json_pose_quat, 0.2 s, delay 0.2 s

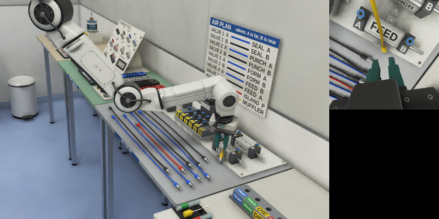R 703 -476 941, 20 5 -98, 25 -97 0, 20. Base. Camera -377 -983 1615, 73 53 -42, 61 -79 5
{"arm": {"position": [0.703, -0.476, 0.941], "rotation": [0.014, -0.987, -0.125, -0.104], "gripper": 0.020}, "base": [0.000, 0.000, 0.000]}

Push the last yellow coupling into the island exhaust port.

{"arm": {"position": [0.702, -0.477, 0.934], "rotation": [0.012, -0.987, -0.120, -0.105]}}
